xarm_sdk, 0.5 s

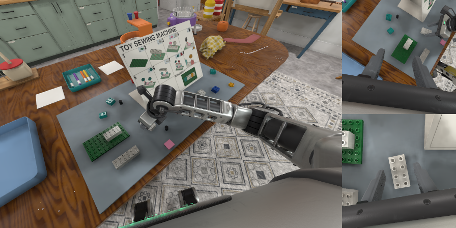R 430 6 45, 32 31 -89, 69 -72 0, 54. L 368 293 354, 43 -37 -82, -65 -76 0, 54. Base. Head -14 52. Camera 113 -18 483, 60 -15 -79, -24 -97 0
right.set_servo_cartesian([429.9, 5.6, 45.4, -180.0, -26.7, 43.9])
right.set_gripper_position(417)
left.set_servo_cartesian([367.8, 292.7, 354.3, -179.9, -34.7, -40.3])
left.set_gripper_position(414)
base.move(0.0, 0.0, 0.0)
head.move(-13.8, 52.0)

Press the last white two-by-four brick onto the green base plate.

right.set_servo_cartesian([429.6, 5.3, 30.6, -179.8, -27.1, 43.5])
right.set_gripper_position(0)
left.set_servo_cartesian([367.9, 292.5, 354.4, -179.9, -34.7, -40.3])
base.move(0.0, 0.1, 0.0)
